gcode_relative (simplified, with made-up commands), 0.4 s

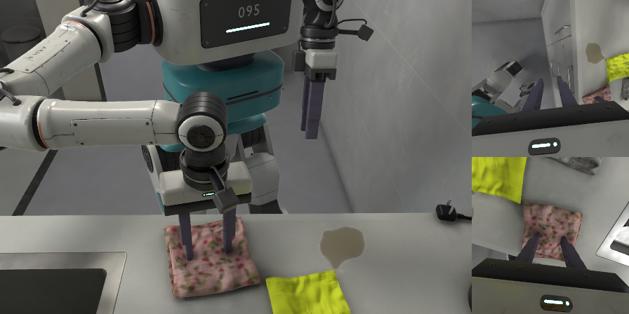R 417 -224 19, 0 0 -100, -26 -96 0, 55. L 301 65 102, 22 -11 -97, 86 -45 24, 36. Camera 791 -388 551, -67 39 -63, 48 88 2

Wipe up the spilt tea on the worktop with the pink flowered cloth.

T1 G91 G1 X-4.1 Y2.8 Z0.1 A0.0 B-0.1 C-2.0 S54.9
T2 G91 G1 X0.6 Y0.5 Z0.1 A-0.3 B-0.1 C0.2 S36.0
